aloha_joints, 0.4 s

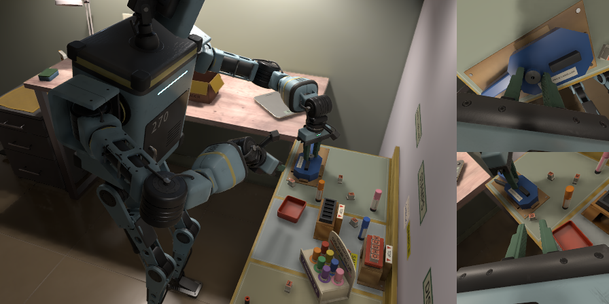R joints 96 30 -97 113 51 -37 -142, 461 50 1003, 35 68 -64, 88 -47 -1, 23. L joints 75 41 -65 87 -112 93 2, 522 272 910, 1 0 -100, -61 -79 0, 31. Torso joints 491. Base. Camera 707 -897 1770, -33 73 -59, 91 41 0
[1.304, 0.712, -1.132, 1.511, -1.960, 1.626, 0.042, 0.28, 1.668, 0.518, -1.701, 1.964, 0.893, -0.649, -2.485, 0.21, 0.491, 0.000, 0.000, 0.000]

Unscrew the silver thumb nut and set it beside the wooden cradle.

[1.357, 0.735, -1.218, 1.517, -1.908, 1.577, -0.836, 0.28, 1.668, 0.518, -1.701, 1.964, 0.893, -0.649, -2.485, 0.21, 0.491, 0.000, 0.000, 0.000]
